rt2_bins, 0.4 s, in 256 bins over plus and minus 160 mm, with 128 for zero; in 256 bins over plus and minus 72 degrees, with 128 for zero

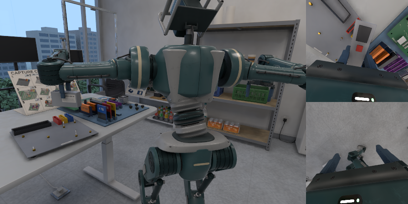R 141 -498 168, 1 1 -100, -91 -42 -1, 110. L 286 578 169, 1 0 -100, 94 -34 0, 40. Base. Camera -715 301 413, 94 -19 -28, -19 -98 3

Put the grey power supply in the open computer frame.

0 128 128 128 128 128 128 0 105 174 118 128 128 173 186 128 128 128
